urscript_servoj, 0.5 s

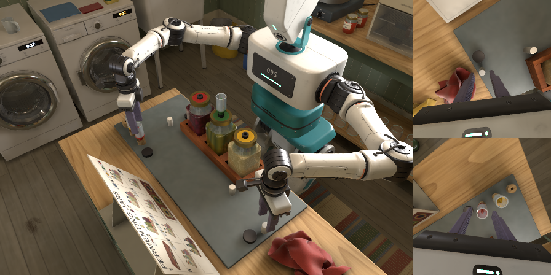R joints 108 26 -103 56 -74 95 -111, 595 -233 994, 0 0 -100, -64 -77 0, 59. L joints 107 58 -99 94 -81 96 -165, 478 340 961, 0 0 -100, -34 -94 0, 45. Torso joints 314. Base. Camera 887 641 1824, -40 -57 -72, -80 60 -3
servoj([1.8846, 0.4567, -1.8004, 0.9832, -1.2915, 1.6537, -1.9364]) # right
rq_move(137) # right
servoj([1.8701, 1.0186, -1.7219, 1.6324, -1.4078, 1.6693, -2.8831]) # left
rq_move(165) # left
set_torso([0.314])
set_base([0.000, 0.000, 0.0000])

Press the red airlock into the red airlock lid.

servoj([1.8391, 0.4765, -1.8088, 1.0263, -1.3116, 1.6011, -1.9176]) # right
rq_move(217) # right
set_base([0.000, 0.000, 0.0001])
